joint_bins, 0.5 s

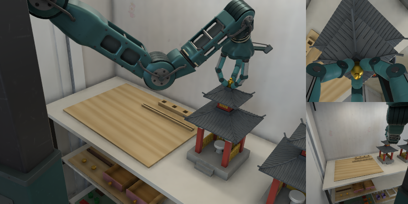R joints 55 46 87 30 -103 148, 428 -398 318, -1 4 -100, -99 13 1, 12, tips 0 -14 152, 12 7 152, -14 8 152. Torso joints 736. Base. Camera -465 -523 732, 79 36 -50, 42 -91 2

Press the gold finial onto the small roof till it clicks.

128 128 127 128 129 127 55 128 107 131 143 138 131 112 141 132 128 128 128 128
